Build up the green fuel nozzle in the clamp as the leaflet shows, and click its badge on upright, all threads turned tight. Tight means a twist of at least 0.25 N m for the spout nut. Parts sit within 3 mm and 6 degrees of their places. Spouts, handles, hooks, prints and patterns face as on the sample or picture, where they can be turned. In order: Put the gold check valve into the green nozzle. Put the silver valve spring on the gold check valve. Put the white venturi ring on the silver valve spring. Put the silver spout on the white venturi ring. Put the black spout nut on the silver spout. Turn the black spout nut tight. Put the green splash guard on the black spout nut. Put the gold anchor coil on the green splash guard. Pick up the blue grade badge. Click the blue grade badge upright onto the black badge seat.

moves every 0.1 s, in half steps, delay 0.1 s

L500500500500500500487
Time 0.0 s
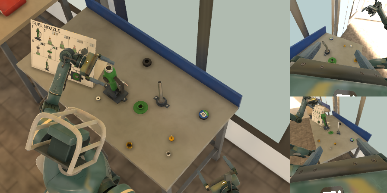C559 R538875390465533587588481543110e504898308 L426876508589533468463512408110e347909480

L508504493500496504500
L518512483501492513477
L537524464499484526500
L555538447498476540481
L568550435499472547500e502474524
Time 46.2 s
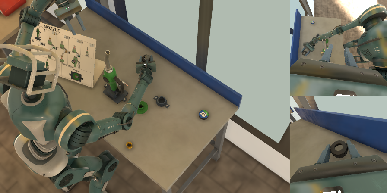C559 R466938581501535594600491502051e439915457 L400822529536574444417499445038e332838571

R457392471496496506500
R457412477484494514500
R466444487479494516500
R478468494484496514500
hold
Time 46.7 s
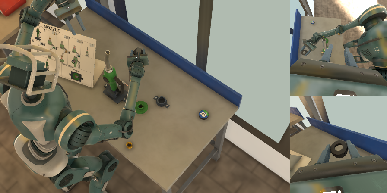C559 R456917575496542591600498505051e440915456 L400822529536574444417499445038e332838571

R497498499
hold
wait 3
R499500503
hold
hold
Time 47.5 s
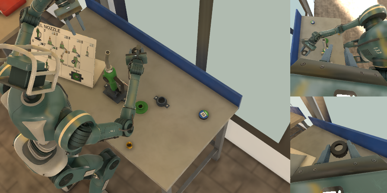C559 R455916575495543590600499506051e440915456 L400822529536574444417499445038e332838571

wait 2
B498496500
B495489500
B492481500
B489475499
B487470499
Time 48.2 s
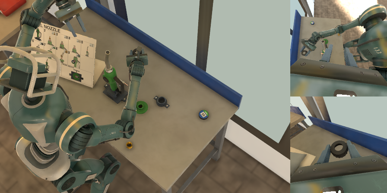C559 R458916570495543590600499506051e443915449 L402822524536574444417499445038e335838564

B485467500
B485466500
B485467499
B486470499
B488474500
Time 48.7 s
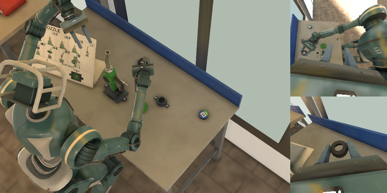C559 R466916552495543590600499505051e451915432 L410822506536574444416499445038e343838547

B491480500
B494487500
hold
hold
hold
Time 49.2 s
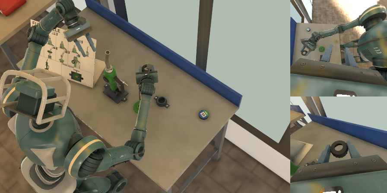C559 R469916544495543590600499506051e453915426 L414822498536574444416499445038e346838541

hold
hold
hold
hold
R493484499496490502500
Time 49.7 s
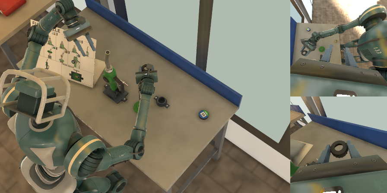C559 R469916545495543590600499505051e453915426 L414822499536574444416499445038e346838541

R485462500494478505500
R473430499490462511500
R464406494489448514500
R464384483497436517500e537418554
R464374474506432517500e524416555
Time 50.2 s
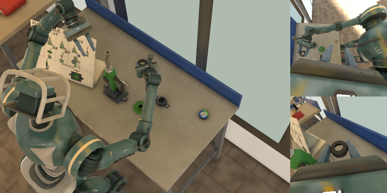C559 R462896543459547579591510541051e462901435 L414822499536574444416499445038e346838541

R461376467517432519500e515424548
R460380459523434516500e508428542
R456390452530436513500e499440538
R452398447537438510500
R444410444540442506500
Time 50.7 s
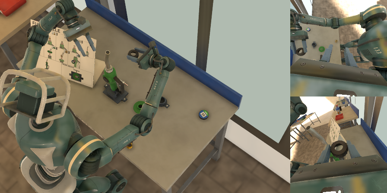C559 R451866532416524548551504586051e464884445 L414822499536574444416499445038e346838541

R442422445539450504500
R453446458531462501500
R470468472521476502500
R485484485509488500500
hold
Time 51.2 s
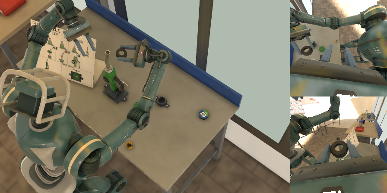C559 R441853522404514526523482596051e461880449 L414822499536574444416499445038e346838541

hold
R501500502500500500500
hold
hold
R488498503
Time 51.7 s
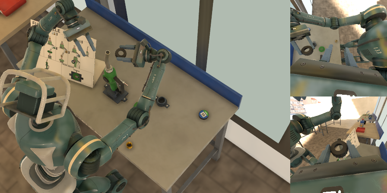C559 R441853522404514525522482596051e461879449 L414822499536574444416499445038e346838541

R476496504
R458492508
R447488513
R445490514
R452494510
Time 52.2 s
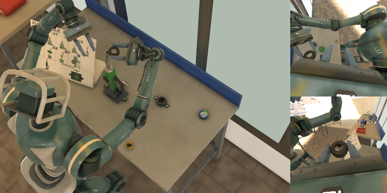C559 R430851525404514525522482596051e458882451 L414822499536574444416499445038e346838541

R470502507
R483512506
R490522507
R491530509
R490542511e483522501
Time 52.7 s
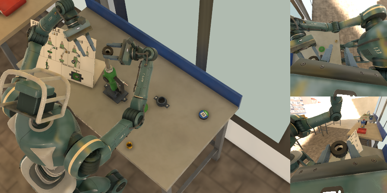C559 R425855527404514525522482596051e455885452 L414822499536574444416499445038e346838541

R486554513
R482562514
R482562514499500498500
R484558514495500494500
R488554512489500485500
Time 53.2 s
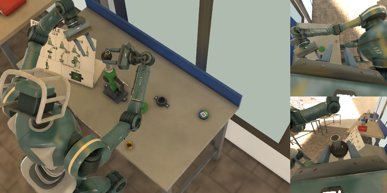C559 R421870530404516525522483596051e451891451 L414822499536574444416499445038e346838541

R491548509480500474500
R495544504472500467500
R498544501474500470500
R500546500481502478500
R503548501491502489500
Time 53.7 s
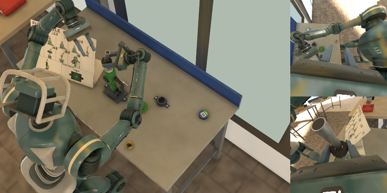C559 R419882532411542519520497598051e452887453 L414822499536574444416499445038e346838541

R500548500497500497500
R500540500
R500532500
R500520500
R500512500
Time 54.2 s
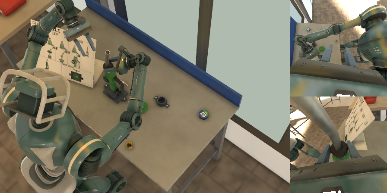C559 R420892532412543519520499598051e452890451 L414822499536574444416499445038e346838541

hold
hold
R498502501502510499500
R499502503500524500500e499544474
R500504504500544500500
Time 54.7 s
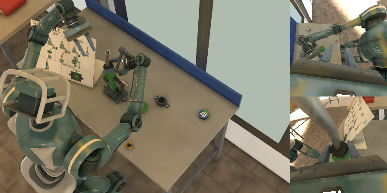C559 R420892532414543525528499596051e452894449 L414822499536574444416499445038e346838541

R501504506500560500500
R503504507500568500500
R502502505500566500500e487564442
R502502504500552500500
R501500502500534500510
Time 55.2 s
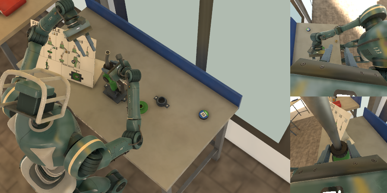C559 R420892533439544566573499568051e451911435 L414822499536574444416499445038e346838541

R500500500500518500507
hold
hold
R500502500503500503500
R505510496517500514500
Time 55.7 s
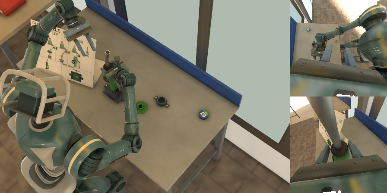C559 R420893533444543571578499562058e450913433 L414822499536574444416499445038e346838541

R510516489528500525500
R515514493522502519500
R508504507
R479500540
R452500565500500500500
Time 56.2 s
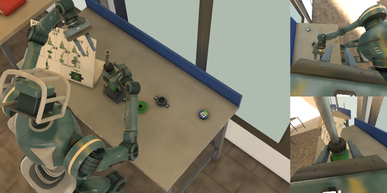C559 R421895535440526576579500562059e445918428 L414822498536574444416499445038e346838541

R453500547e469492538
R476500504
R514500457
R546500436
R543500454
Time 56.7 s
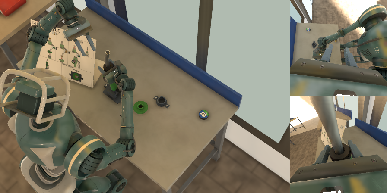C559 R419895534441526576579500561058e444919428 L414822499536574443416499445038e346838541

R524500494
R486500541
R455500566
R455500546e471490537
R476500504
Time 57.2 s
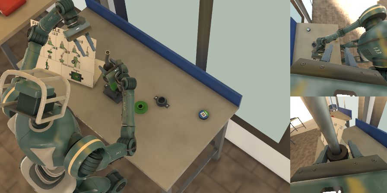C559 R415895541440526576579500562058e442917433 L413822499536574444416499445038e346838541

R514502457
R546502436
R543502454
R524500494
R488500541
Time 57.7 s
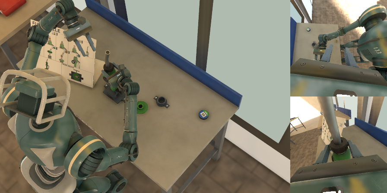C559 R422895532441526576579500562058e446919426 L414822499536574444416499445038e346838541

R457500565e471482552
R457500546
R475500507
R514502459
R545502434
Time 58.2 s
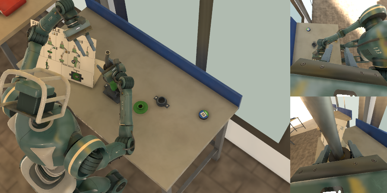C559 R416895538441526576579500561059e443918431 L414822499536574443416499445038e346838541

R544502452
R524500494
R486500543
R455500566e469482553
R455502546
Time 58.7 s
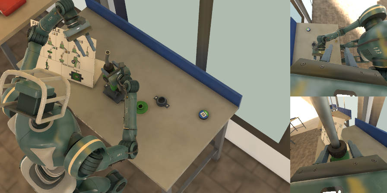C559 R417896539440526576578500562059e443918431 L414822499536574444416499445038e346838541

R476500504
R514500459
R545500434
R543500454
R524500494
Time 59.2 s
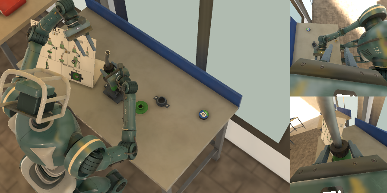C559 R421896532441526576579500562058e446920426 L414822499536574444416499445038e346838541

R488500541
R457502565e469482553
R455502546
R474500505
R514500459
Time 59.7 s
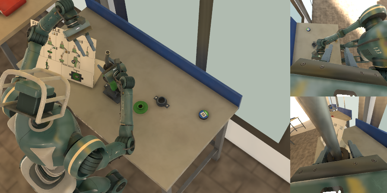C559 R414896540440526576579500562058e442918432 L414822499536574444416499445038e346838541

R545500434
R545500454
R524500494
R486500543
R455502566
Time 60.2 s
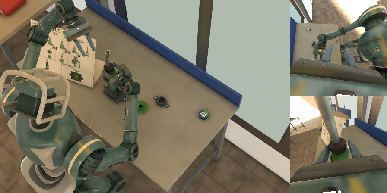C559 R420896535440526576578500562059e445919428 L414822499536574444416499445038e346838541

R455502546e470490535
R476500504e480506505
R512500458
R546500436
R543500454
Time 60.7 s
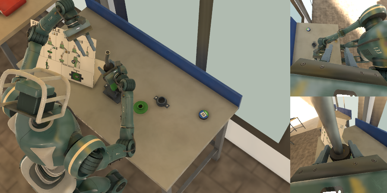C559 R419896534441526576579500561059e444920427 L414822499536574443416499445038e346838541

R524500494
R486500541
R455502566
R455500546
R476500504
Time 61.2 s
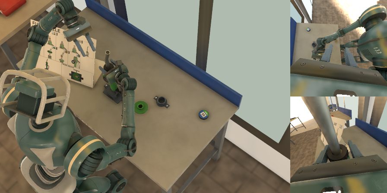C559 R415896541441526576579500562058e443917433 L414822499536574444416499445038e346838541

R512502458e503518468
R545502434e519522450
R546500451
R526498490
R489498540
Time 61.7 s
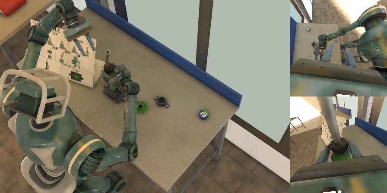C559 R422896532440526576579500562058e446920426 L414822498536574444416499445038e346838541

R455502566
R454502549
R472502510
R511500460
R543500435e518522448
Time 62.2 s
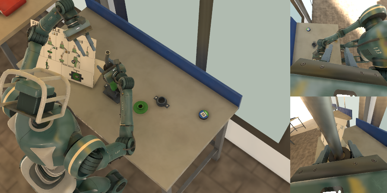C559 R416897538440526576579500562059e443918431 L414822499536574443416499445038e346838541

R536500453
R510500493500500500460
R499498512500500500460
R499498507500500500460
R497498503502500499490
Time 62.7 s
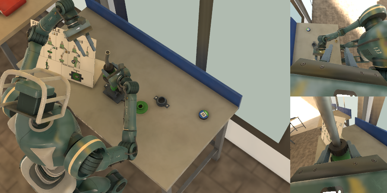C559 R420897534440526576579500562051e445919427 L414822499536574444416499445038e346838541

R497498503502500499490
R497498503502500499490
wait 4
R497500503500506500500
R498500505500514500500
R501500506500530500500
R502500505502542499500
R504500505502546499500
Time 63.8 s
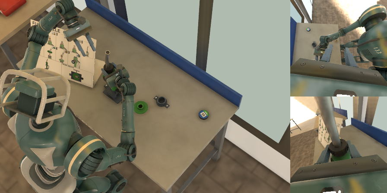C559 R420897535453526584587500549052e442922425 L414822499536574444416499445038e346838541

R505498502500544500500
R504498500501536502500
R502498499501526502500
R502498499
hold
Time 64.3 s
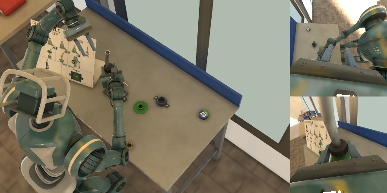C559 R421897535473526593596500528051e433926423 L414822499536574443416499445038e346838541

hold
R502498499502508499519
hold
hold
hold
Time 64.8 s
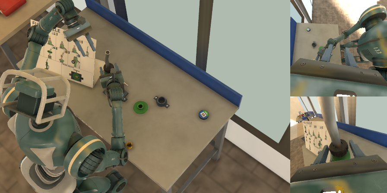C559 R421897535475526593597499526070e432926422 L414822499536574444416499445038e346838541

R502498495
R504494485
R510490469
R516486451e503510472
R525494438498502501495e507514457
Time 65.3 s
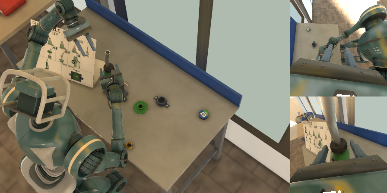C559 R423895529476526594597499525070e433928419 L414822499536574444416499445038e346838541

R539514435497504499500
R557540437494504496492
R571566442491506495500
R575584447489508496496
R573598452488510497500
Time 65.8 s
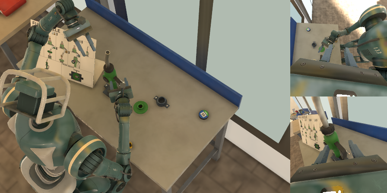C559 R438906513482532593598498520058e438931399 L414822499536574444416499445038e346838541

R569606458486510498500
R562612468483512497500e496502447
R558618478479514498500e490502467
R550616489478514499500e492502486
R540600495480510500500e496502500
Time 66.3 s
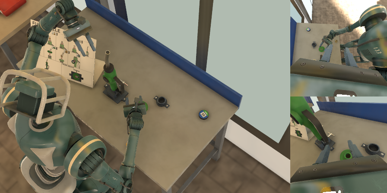C559 R454936505492547588600499509058e438931387 L414822499536574444416499445038e346838541

R524572500485508500500e494502507
R514540502
R505516502496502500500
hold
hold
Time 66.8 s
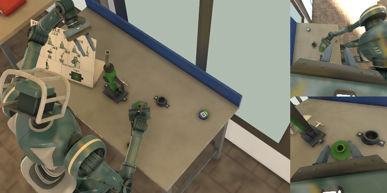C559 R458946505495553585600499506058e438931388 L414822499536574444416499445038e346838541

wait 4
R498500501
hold
hold
R500500500
R501502502500500500493
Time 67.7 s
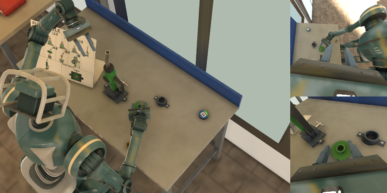C559 R458946505495553585600499506058e438931388 L414822499536574444416499445038e346838541

R502508504
R501518506500500500491
R500526509
R500528511
R501522508
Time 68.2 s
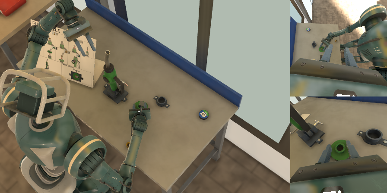C559 R458951507495553585600500506048e437932389 L414822499536574444416499445038e346838541

R502514504
hold
hold
hold
R500500500500500500460
R500500500500500500460
